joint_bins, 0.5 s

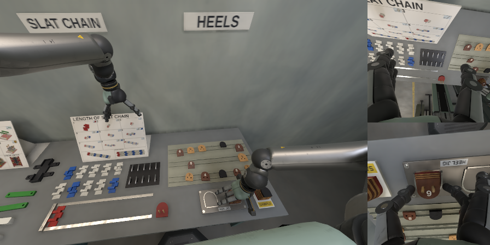R joints 80 69 -120 135 -61 -30 61, 284 -295 854, 1 1 -100, 4 100 1, 55, tips 0 -37 145, 23 92 138, 0 35 147, -23 89 139. L joints 121 21 -128 71 -75 36 -135, 640 221 1147, 0 0 -100, 0 -100 0, 126, tips 0 76 145, 23 -74 147, 0 -74 147, -23 -74 147. Torso joints 813. Base. Camera 137 -13 1544, 71 -10 -69, -14 -99 0

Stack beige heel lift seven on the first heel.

146 137 140 114 109 164 115 112 128 128 128 128 134 124 128 128 128 128 135 123 128 128 128 128 128 128 128 255 128 128 128 128 128 128 128 128 128 128 128 128 128 128 128 128
